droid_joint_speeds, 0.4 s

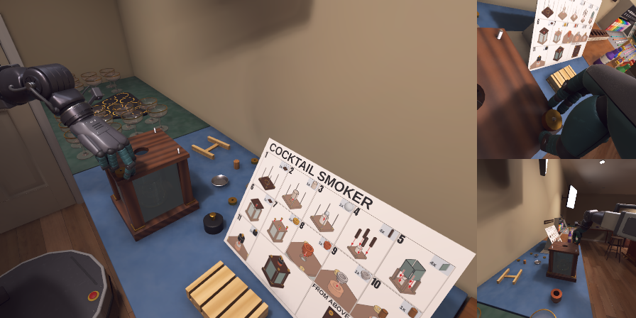R joints 65 98 55 -9 -61 14, 308 -588 1078, -1 -1 -100, 22 -98 0, 34, tips 15 22 122, 24 72 123, 6 71 123, -8 30 72, -18 31 64. Torso joints 706. Base. Camera 71 -1134 1457, 64 52 -56, 61 -79 -2

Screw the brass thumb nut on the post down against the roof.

[0.35, -0.02, 0.102, 1.42, -0.48, -2.52, 0.63, 0.000, 0.000, 0.000, 0.000, 0.000, 0.000, 0.000, 0.000, 0.000, -0.002, 0.004, 0.014, 0.000, 0.001, 0.005, 0.000, 0.000, 0.000, 0.000]
